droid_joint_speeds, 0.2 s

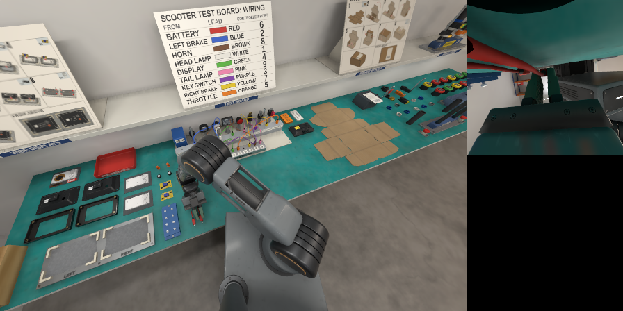R joints -54 60 95 26 76 13, 193 319 830, -74 -31 -60, 39 -92 -1, 12. Torso joints 542. Base. Head 0 55. Camera 12 167 1559, 57 0 -82, 0 -100 0

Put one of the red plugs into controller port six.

[0.02, -0.51, 0.40, -0.16, -0.29, 0.04, 1.00, 0.000, 0.000, 0.000, 0.00, 0.00, 0.00]
